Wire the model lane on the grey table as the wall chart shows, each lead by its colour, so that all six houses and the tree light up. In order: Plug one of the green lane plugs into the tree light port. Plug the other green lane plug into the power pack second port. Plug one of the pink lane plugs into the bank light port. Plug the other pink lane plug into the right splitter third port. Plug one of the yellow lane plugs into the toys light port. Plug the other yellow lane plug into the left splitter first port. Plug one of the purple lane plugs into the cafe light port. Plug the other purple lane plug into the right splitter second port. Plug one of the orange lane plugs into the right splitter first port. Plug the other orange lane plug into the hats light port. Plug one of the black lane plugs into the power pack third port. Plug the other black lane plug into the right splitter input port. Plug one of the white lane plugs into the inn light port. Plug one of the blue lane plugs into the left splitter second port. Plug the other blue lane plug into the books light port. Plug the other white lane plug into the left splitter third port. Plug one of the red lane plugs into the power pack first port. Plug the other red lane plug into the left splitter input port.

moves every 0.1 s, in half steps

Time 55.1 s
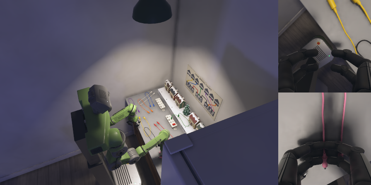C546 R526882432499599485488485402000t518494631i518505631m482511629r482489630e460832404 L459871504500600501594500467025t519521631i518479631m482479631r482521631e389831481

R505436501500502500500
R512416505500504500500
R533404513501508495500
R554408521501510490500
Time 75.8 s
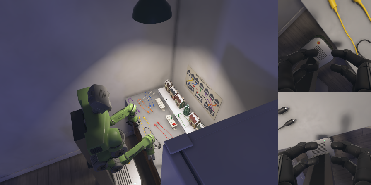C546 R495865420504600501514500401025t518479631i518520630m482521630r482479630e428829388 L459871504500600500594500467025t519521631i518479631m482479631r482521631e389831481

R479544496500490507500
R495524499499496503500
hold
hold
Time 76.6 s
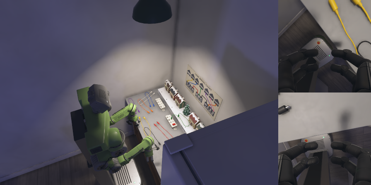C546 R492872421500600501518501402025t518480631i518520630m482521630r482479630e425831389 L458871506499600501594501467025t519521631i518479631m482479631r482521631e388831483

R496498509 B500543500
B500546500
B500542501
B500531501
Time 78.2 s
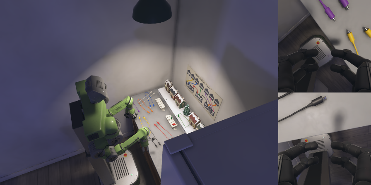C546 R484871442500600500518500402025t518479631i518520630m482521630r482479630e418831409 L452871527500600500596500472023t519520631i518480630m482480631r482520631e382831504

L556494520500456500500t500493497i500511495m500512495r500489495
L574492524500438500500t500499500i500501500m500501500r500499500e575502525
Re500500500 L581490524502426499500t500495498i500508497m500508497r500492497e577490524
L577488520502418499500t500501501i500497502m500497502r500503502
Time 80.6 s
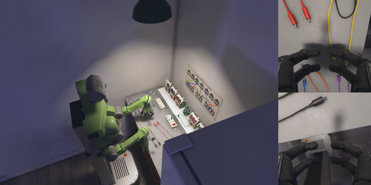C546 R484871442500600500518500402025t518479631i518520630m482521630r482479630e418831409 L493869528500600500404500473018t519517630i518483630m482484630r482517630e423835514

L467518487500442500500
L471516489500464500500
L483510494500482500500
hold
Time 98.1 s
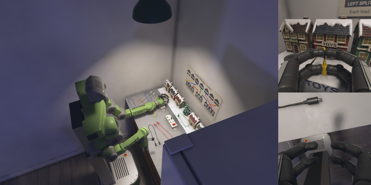C546 R484871442500600500518500402025t518479631i518520630m482521630r482479630e418831409 L550861585581505558558501419000t519506631i518494631m482489629r482511629e428848521

L496540500495500507500
L496540500493500509500
hold
L496536500
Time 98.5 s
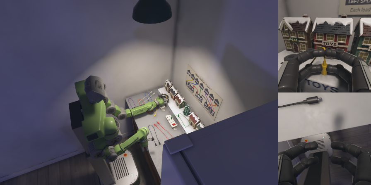C546 R483871441501600501518500402025t518479631i518520630m482521630r482479630e418831409 L550861585581508558558501418000t519506631i518494631m482489629r482511629e429847521

L496524500
L496512500
L496510500
hold
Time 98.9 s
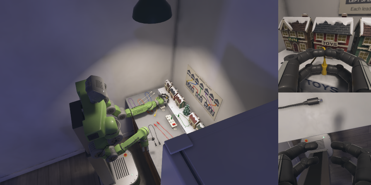C546 R484871442500600500518500402025t518479631i518520630m482521630r482479630e418831409 L550861585581510558558501418000t519506631i518494631m482489629r482511629e428847521

hold
hold
L497504499t499483486i500526478m500524483r500476483
L500500500501500502500t499495493i500512489m500512492r500488492
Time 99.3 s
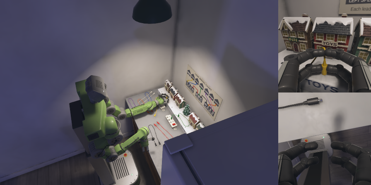C546 R484871442500600500518500402025t518479631i518520630m482521630r482479630e418831409 L550861585581510558558501418000t519506631i518494631m482489629r482511629e428847521

L500498500t499509499i500493498m500496500r500504500
L497498499t499514500i500486500m500491502r500510502
L490496494t500515502i500484501m500490502r500511502
L481486488t500508501i500490502
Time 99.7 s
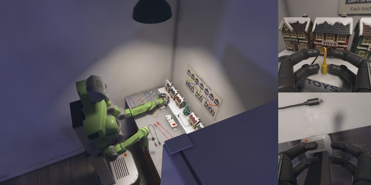C546 R484871442500600500518500402025t518479631i518520630m482521630r482479630e418831409 L549861584581511558558502418024t518521631i518481630m482481631r482520630e427847520

L473470481t500501500m500497500r500503500
L468452477498498501500
L470438476496494505500r500499500
L471432475492488510500
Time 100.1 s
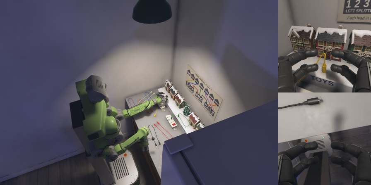C546 R484871442500600500518500402025t518479631i518520630m482521630r482479630e418831409 L543850579579514560560501420025t518520631i518479631m482479630r482521630e421848517

L473436470485482518500
L472446463478476527500
L469462455472472535500
L466480450464470542500
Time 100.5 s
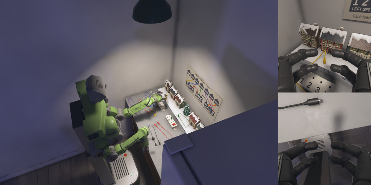C546 R484871442500600500518500402025t518479631i518520630m482521630r482479630e418831409 L536841571562540567573502431025t518520631i518479631m482479630r482521630e424843515

L463500445456470547500i500501500
L460516440448472549500
L460530435441476553500
L457540435436476556500
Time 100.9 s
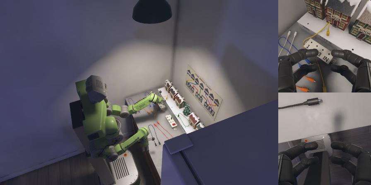C546 R484871442500600500518500402025t518479631i518520630m482521630r482479630e418831409 L527847557529580552582507443024t518520631i518480631m482479630r482521630e438832515

L452552438435474555500
L452562442434470550500
L455578455442468539500
L460586468455470526500
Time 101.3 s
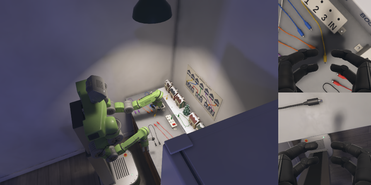C546 R484871442500600500518500402025t518479631i518520630m482521630r482479630e418831409 L517863545493599514590512457024t518520631i518480631m482479630r482521630e448821520

L472576484474480515500
L488550495489490504500
L495526499496496500500
hold
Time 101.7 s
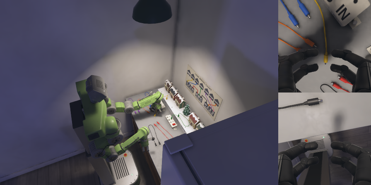C546 R484871442500600500518500402025t518479631i518520630m482521630r482479630e417831409 L514873543488599505592512462024t518520631i518480631m482479630r482521630e448824522

hold
hold
L501514502500504500500t500499500i500501500m500502500r500499500
L501528502500506500500t500496498i500507496m500507497r500493497
L500538500t500498500i500503500m500502500r500498500
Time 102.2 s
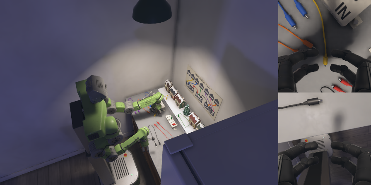C546 R484871442500600500518500402025t518479631i518520630m482521630r482479630e418831409 L515876544488599505591513460021t518519630i518482630m482481630r482519630e448826522

L499538498t500498499i500504499m500504499r500496499
L497532499t500493497i500511495m500511495r500489495
L497522499t501500500i500502500m500501500r500499500
L497512499t500496499i500506498m500506498r500493498
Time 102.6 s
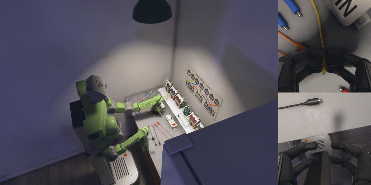C546 R484871442500600500518500402025t518479631i518520630m482521630r482479630e418831409 L515883543488599505591513460008t518514628i518490627m482489627r482511627e448829522

L497508499502502499500t500503503i500493504m500494505r500506504
Lt500502502m500495504
Lm500494503r500506503
Lm500498501
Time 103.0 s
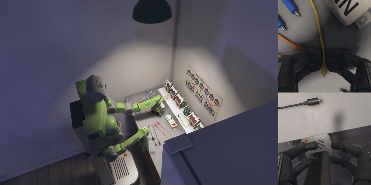C546 R484871442500600500518500402025t518479631i518520630m482521630r482479630e418831409 L515884543489599506591513459016t519516630i518484631m482483631r482515630e447829521

Li500499500m500500499
Lr500503501
Lt500497501i500503500m500504500r500499501
Lt500495500i500505500m500505500r500496500
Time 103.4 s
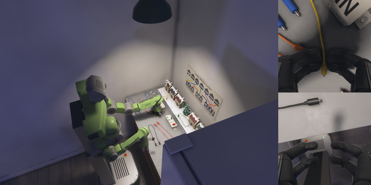C546 R484871442500600500518500402025t518479631i518520630m482521630r482479630e418831409 L515884543489599506591512459016t519516631i518484631m482484631r482516630e447829521

Li500505500m500505500
Lt500496500i500505500m500505500r500495500
Li500505500m500501500r500500501
Lt500497500i500505499
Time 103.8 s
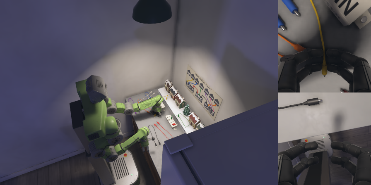C546 R484871442500600500518500402025t518479631i518520630m482521630r482479630e418831409 L515884543489599506591512459005t519511631i518489631m482488631r482513630e447829521

Lt500496500i500505500m500500499r500501500
Lt500496500i500505500
L500500500t500496500i500506500
Lt500495499i500506499
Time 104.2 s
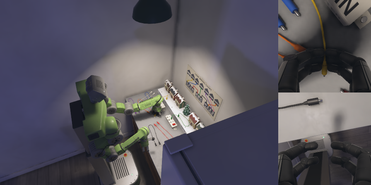C546 R484871442500600500518500402025t518479631i518520630m482521630r482479630e418831409 L515884543489599506591512459000t519508632i518493632m482487631r482514630e447829521

Lt500496497i500508495m500507497r500494497
Lt500489491i500519486m500518489r500482490
Lt500482485i500528476m500526481r500473481
Lt500481484i500529474m500527479r500472479
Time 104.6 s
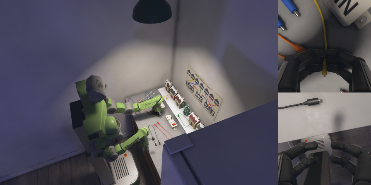C546 R484871442500600500518500402025t518479631i518520630m482521630r482479630e418831409 L515884543489599506591513459000t519506630i518496630m482489629r482511629e447829521

Li500527476
hold
hold
Lr500473480
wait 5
Lm500527479
hold
hold
L497496499
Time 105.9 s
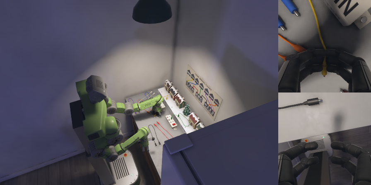C546 R484871442500600500518500402025t518479631i518520630m482521630r482479630e418831409 L515884543489599506590513459000t519506630i518496630m482490629r482511629e447829521

L497482499
L498464501
L499438505500498500500
L499414510500496500500
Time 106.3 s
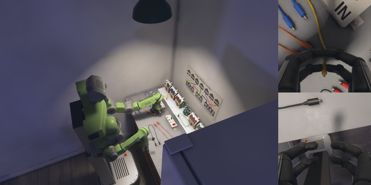C546 R484871442500600500518500402025t518479631i518520630m482521630r482479630e418831409 L515874544489599506591512460000t519506630i518496630m482489629r482511629e448827522

L500398521504494495500
L501394537512490493500
L501404564527486487500e495454507
L502420587544484481500e487480501
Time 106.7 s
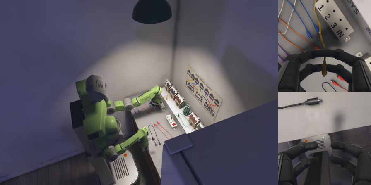C546 R484871442500600500518500402025t518479631i518520630m482521630r482479630e417831409 L515856552495599515594510467000t519506630i518496630m482489629r482511629e448817523

L503436589559486477500e480514486
L504452581569488476500
L504466574575494474500
L506478566577502473500
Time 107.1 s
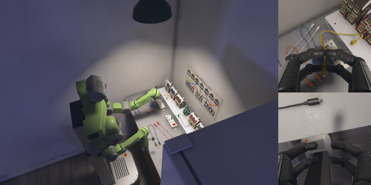C546 R484871442500600500518500402025t518479631i518520630m482521630r482479630e418831409 L517845572508581558598505479000t519506630i518496630m482489629r482511629e442824519

L510494557575512474500
L515506549571524475500
L520516542559536475500
L524522537550542475500
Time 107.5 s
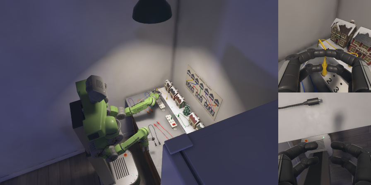C546 R484871442500600500518500402025t518479631i518520630m482521630r482479630e418831409 L522844585535537586593500462000t519506630i518496630m482490629r482511629e428839515

L525530531544544476500
L525540527538546478500
L522550522529544478500
L516556516521538481500
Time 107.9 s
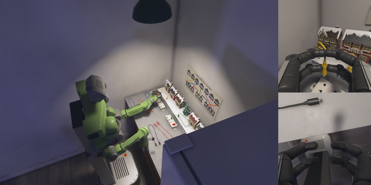C546 R484871442500600500518500402025t518479631i518520630m482521630r482479630e418831409 L528852591563509577577500437000t519506630i518496630m482490629r482511630e417847516

L510552508512524488500
L503540501506512494500
L501518497
L499506498
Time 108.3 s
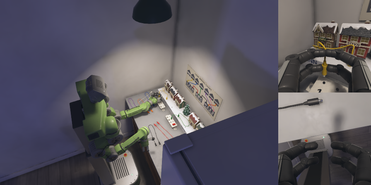C546 R484871442500600500518500402025t518479631i518520630m482521630r482479630e418831409 L529859591569504572572499431000t519506630i518496630m482490629r482511630e415850516

L499500498500502500500
L497500499
hold
hold
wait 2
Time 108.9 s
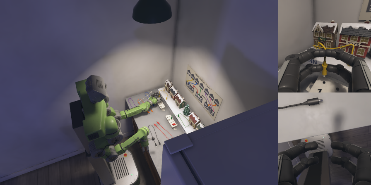C546 R484871442500600500518500402025t518479631i518520630m482521630r482479630e418831409 L529859591570504572572500430000t519506630i518496630m482490629r482511630e415850516

L497508499
L496518498
L497522499
L499520498
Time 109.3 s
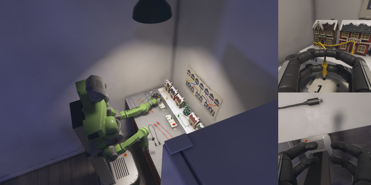C546 R484871442500600500518500402025t518479631i518520630m482521630r482479630e418831409 L529863591570504572572499430000t519506630i518496630m482490629r482511630e415850516

L499518498
L499520498
L497522499498500501500
L495528499497500502500
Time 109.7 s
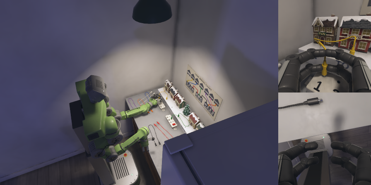C546 R484871442500600500518500402025t518479631i518520630m482521630r482479630e418831409 L529866591570503572572499430000t519506630i518496630m482490629r482511629e416850517

L494536497494500506500
L496544498493500509500
L496538498493500509500r500473479
L496538498492500507500
